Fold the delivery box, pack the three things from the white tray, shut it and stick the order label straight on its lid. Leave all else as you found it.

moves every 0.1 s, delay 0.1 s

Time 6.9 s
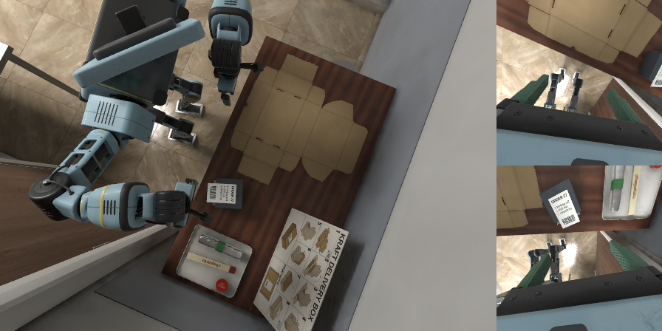C584 R455708242500600499478499402110e380668247 L486714338499600500478500402110e487679413

hold
R500498500 L500498500
R500494500e500499496 L500494500e503502498
R499488500e500496494 L499488500e504500497
R499483500e500490494 L499483500e503494497
R499478500e500485496 L499478500e501489496
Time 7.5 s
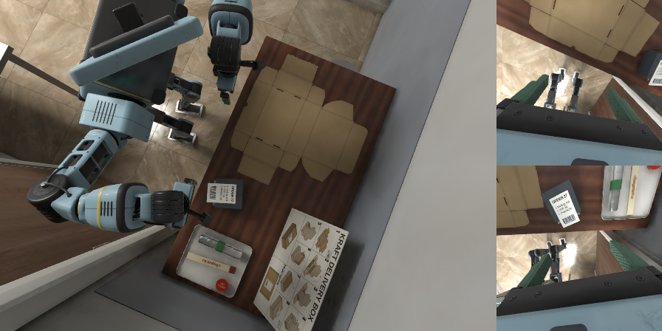C584 R455703242500600499478499402110e380666245 L486709338499600500478500402110e488678412

R500473500500500499500e500481498 L500473500500500499500e499485496
R500472500e501480500 L500472500e497483496
R500477500e501481500 L500476500e498483498
R500480500e500481499 L500480500e498484499
R500478500e500480500 L500478500e498482499
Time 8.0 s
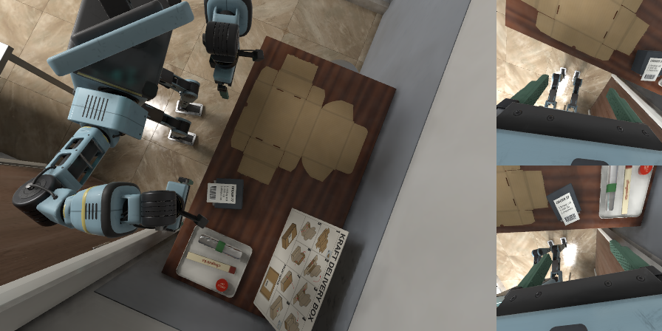C584 R455689242501600499478499402110e380655245 L485695338500600499478500402110e487669410

R500477500e499479500 L499478500e497482499
R499478501e499479500 L499479500e497481499
R499478500e498479500 L500478500e496480499
R500478500e498478501 L500478500e496480499
R500479500500500499500e498478501 L499478500500500499500e496480500
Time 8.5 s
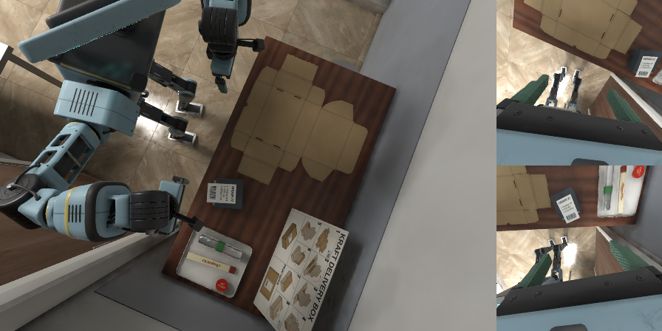C584 R454677242501600499478499402110e380643245 L485683338500600500478500402110e485658409

R500479500e498478500 L500479500e495480500
R499478500e498477501 L500478500e495479500
R499478500e499476501 L500478500e494479500
R500479500e499476501 L500479501e493480501
R501481500e499476502 L500481500e493480501
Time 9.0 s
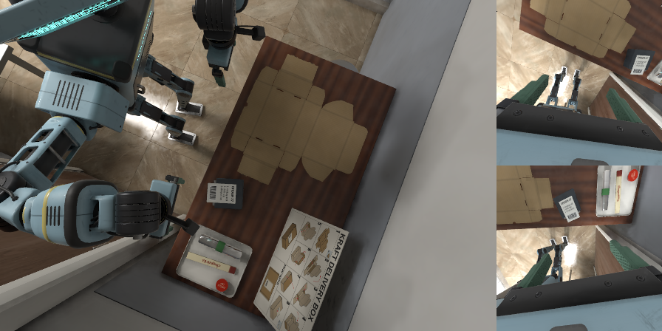C584 R454665242502600499478500402110e379631246 L485670338501600500478500402110e482647409

R501483500e500477502 L500483500e492482500
R501487500500500501500e501479501 L501487500500500501500e492485500
R502493499e502483500 L502494500e494490500
R503500499500500501500e503493499 L503501499500500501500
hold
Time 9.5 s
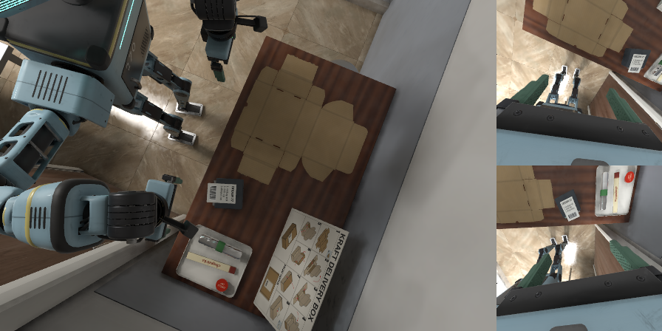C584 R455659242500600499478499402110e380621246 L486665338500600499478499402110e479640409

R500501500
hold
hold
R499499500
R500500499
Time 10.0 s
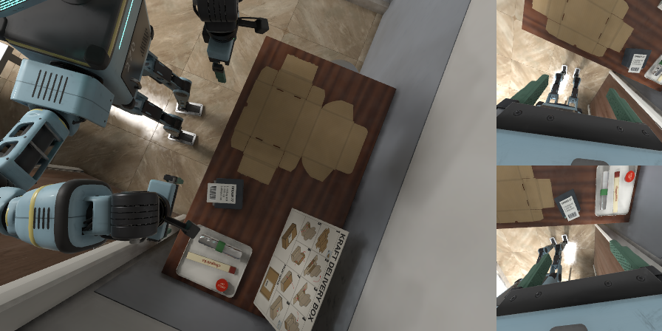C584 R455660242500600499478499402110e380622246 L486666338500600500478499402110e479641409

R500502497500501499500
R499506494500502498500
R498509490499502498500
R498513487499503497500
R498518485500503496500
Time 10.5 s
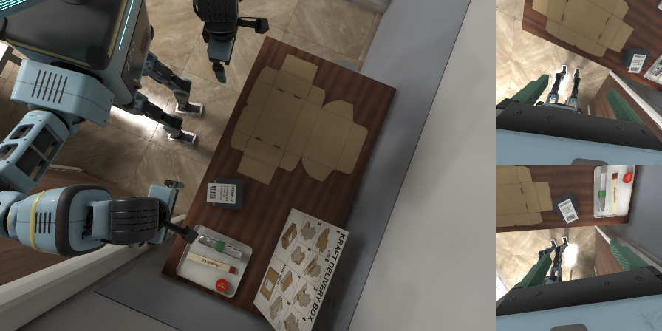C584 R455664238503600499475499403110e377625243 L486666338500600499478499402110e479641409

R498521484500503495500
R499525483499504494500
R500529484499504493500
R502532485500503492500
R504536487501503492500e487531487 L500500500
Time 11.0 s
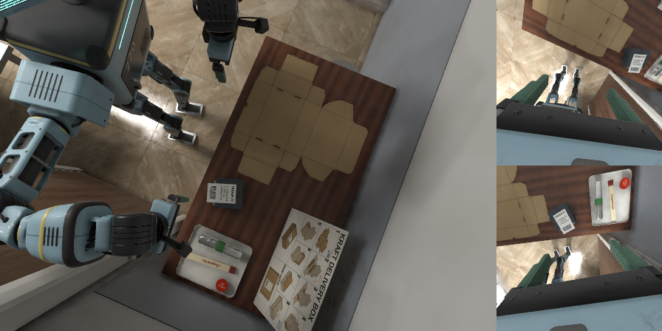C584 R455679229515599498469502405110e371638236 L486666338500600499478499402110e479641409

R506539490501503492500
R508539493501502491500
R511540496501502491500
R514540498501502492500e497545491
R516541499501502492500e503549493
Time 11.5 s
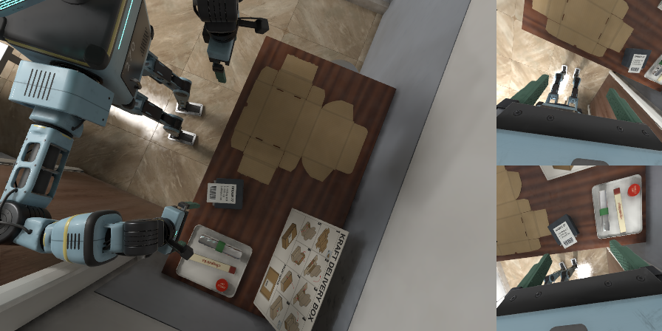C584 R460701226530595499466510407110e367659230 L486666338500600499478499402110e479641409

R518541501501503493500e507551495
R520538502500503495500e510551498
R521540503500503497500e516550501
R524538506500504497500e520548504
R526537509499503498500e523545506
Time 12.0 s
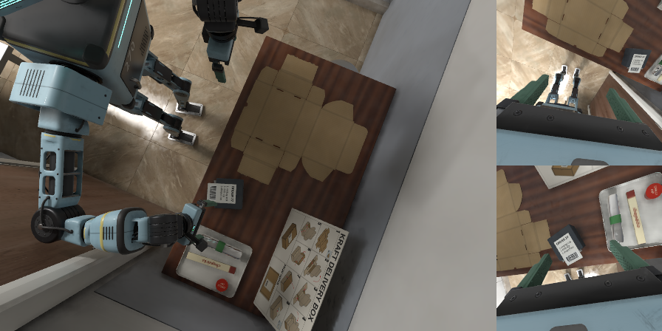C584 R471722227538592498462514409110e374687230 L486666338500600500478499402110e479640409

R529535514499503498500e527543509
R532530519498502498500e531539512
R534526524498501498500e534536516
R536522529497500498500e536532518
R537517533496500498500e537528520
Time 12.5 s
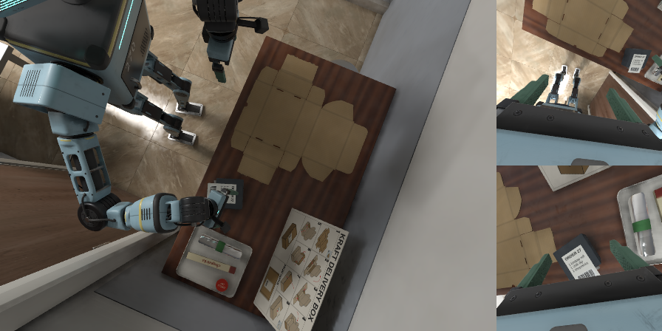C584 R488738238541591494460512409110e391708237 L486666338500600500478499402110e479640409

R537513535496499498500e537524521
R537507537496499497500e537520522
R536502538496499496500e535516523
R533498538495498496500e533512523
R531494537495498496500e531508523
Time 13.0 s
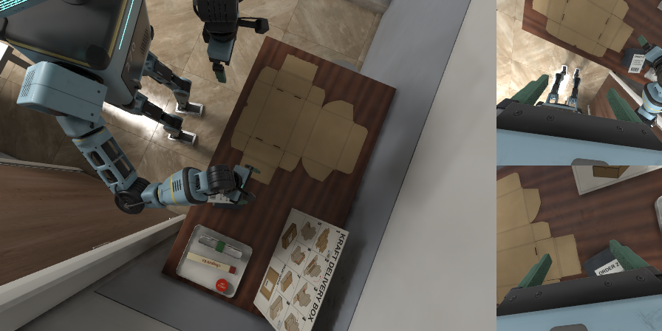C584 R508741258546588488462507408110e411718249 L486666338500600500478500402110e479640409

R528493537495498496500e529506522
R526490535495498495500e526504521
R522490531496498496500e523503519
R518489527497498496500e520501517
R515490524497499496500
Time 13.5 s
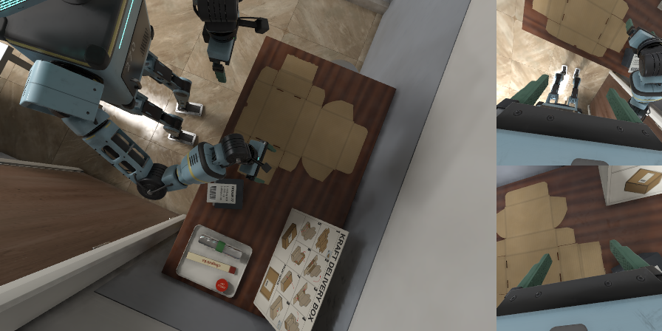C584 R521737276553583482466502406110e425720260 L486666338500600500478500402110e479641409

R512491520497499497500
R509493515498499498500
R506495510499500498500
R503498506
R501499502
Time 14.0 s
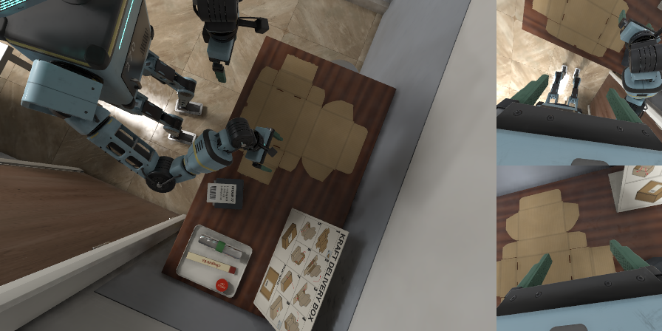C584 R526733283557580480466500406110e430720265 L486666338500600500478499402110e479641409

hold
hold
hold
B506499497
B520497491
B534494485
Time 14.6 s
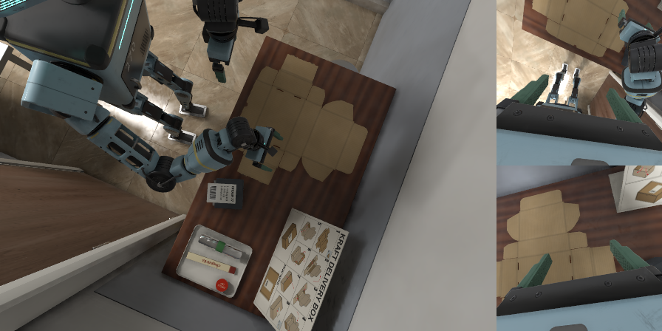C584 R526733282557580480466500406110e432719263 L486665337500600499478499403110e482641407

B541493482
B537494484
B523496490
hold
hold
